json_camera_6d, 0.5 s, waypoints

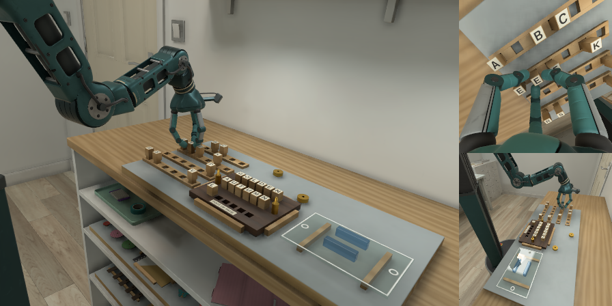R -112 -33 969, 6 96 26, -25 27 -93, 25, tips 0 -21 152, 18 10 152, -17 10 153. Base. Camera 402, 6 -93 -37
{"arm": {"position": [-0.112, -0.033, 0.969], "rotation": [0.965, 0.007, -0.261, -0.253, 0.267, -0.930], "gripper": 0.025, "thumb": [0.000, -0.021, 0.152], "index": [0.018, 0.010, 0.152], "middle": [-0.017, 0.010, 0.153]}, "base": [0.000, 0.000, 0.000]}

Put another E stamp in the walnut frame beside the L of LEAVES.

{"arm": {"position": [-0.112, -0.033, 0.969], "rotation": [0.965, 0.007, -0.261, -0.253, 0.268, -0.930], "gripper": 0.005, "thumb": [0.000, -0.018, 0.152], "index": [0.012, 0.007, 0.152], "middle": [-0.012, 0.007, 0.151]}, "base": [0.000, 0.000, 0.000]}
